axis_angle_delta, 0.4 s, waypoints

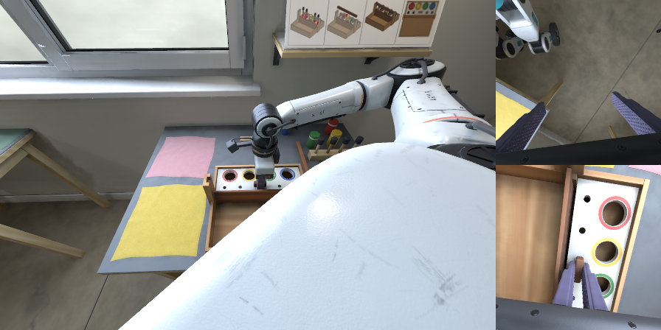R 337 -298 66, 0 0 -100, 76 -65 0, 13. L 341 371 262, 0 0 -100, 0 100 0, 128. Base. Head -42 50. Camera 127 -52 551, 48 -43 -77, -67 -74 0

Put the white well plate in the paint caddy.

right position: 0.0 0.0 -0.8; rotation: -0.98 -0.16 0.09 0.1; gripper: 0.1
left position: 0.0 0.0 0.0
base: 0.0 0.0 0.0
head: 0.5 -0.1
